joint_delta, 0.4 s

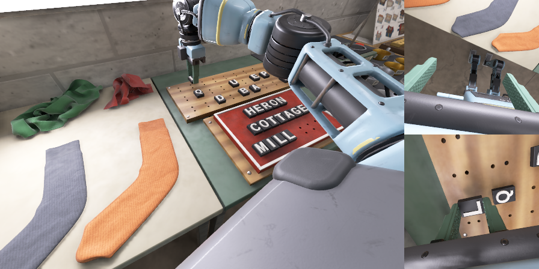R joints 133 33 -95 46 -86 94 -66, 687 -372 861, 1 -1 -100, -98 20 -1, 37. L joints 169 43 -83 103 -47 115 -108, 378 210 1134, 0 0 -100, 0 -100 0, 110. Torso joints 272. Base. Head -38 48. Camera 216 -48 1171, 53 -41 -74, -61 -79 0

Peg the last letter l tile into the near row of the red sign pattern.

R540671486784517511612490 L497502499504498497500500 T503 B500500500
